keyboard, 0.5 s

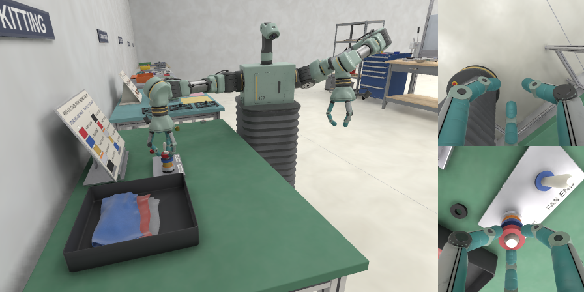R -227 386 945, 0 100 0, 93 0 36, 35, tips 0 -23 146, 22 13 147, -24 14 147. L 501 341 1072, 1 99 -17, 6 -17 -98, 38, tips 0 27 146, 23 -13 146, -23 -13 146. Base. Camera 481, -2 37 93, 100 5 0

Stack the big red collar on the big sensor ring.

R> d1 f8 x15 L> x1
